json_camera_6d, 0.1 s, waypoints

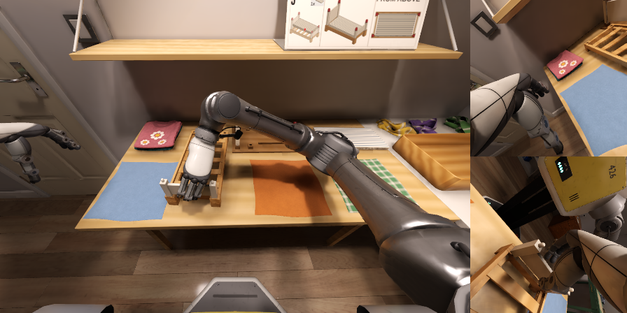R -125 88 462, -45 63 63, -1 71 -71, 41, tips 14 22 134, 25 79 135, 7 79 135, -11 80 131. L -493 11 433, 0 71 71, 0 71 -71, 104, tips 9 10 133, 25 -112 135, 6 -113 135, -11 -113 131. Base. Head 0 45. Camera 1276, 0 -70 -71
{"right": {"position": [-0.125, 0.088, 0.462], "rotation": [0.893, 0.322, 0.315, -0.006, 0.707, -0.707], "gripper": 0.041, "thumb": [0.014, 0.022, 0.134], "index": [0.025, 0.079, 0.135], "middle": [0.007, 0.079, 0.135], "ring": [-0.011, 0.080, 0.131]}, "left": {"position": [-0.493, 0.011, 0.433], "rotation": [1.000, 0.001, -0.001, -0.001, 0.708, -0.706], "gripper": 0.104, "thumb": [0.009, 0.010, 0.133], "index": [0.025, -0.112, 0.135], "middle": [0.006, -0.113, 0.135], "ring": [-0.011, -0.113, 0.131]}, "base": [0.000, 0.000, 0.000], "head": [0.001, 0.786]}

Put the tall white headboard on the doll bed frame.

{"right": {"position": [-0.113, 0.063, 0.439], "rotation": [0.893, 0.323, 0.315, -0.005, 0.706, -0.708], "gripper": 0.045, "thumb": [0.014, 0.020, 0.134], "index": [0.025, 0.081, 0.135], "middle": [0.007, 0.081, 0.135], "ring": [-0.011, 0.082, 0.131]}, "left": {"position": [-0.493, 0.011, 0.433], "rotation": [1.000, 0.002, 0.000, -0.001, 0.709, -0.705], "gripper": 0.104, "thumb": [0.009, 0.010, 0.133], "index": [0.025, -0.112, 0.135], "middle": [0.006, -0.113, 0.135], "ring": [-0.011, -0.113, 0.131]}, "base": [0.000, 0.000, 0.000], "head": [0.008, 0.785]}
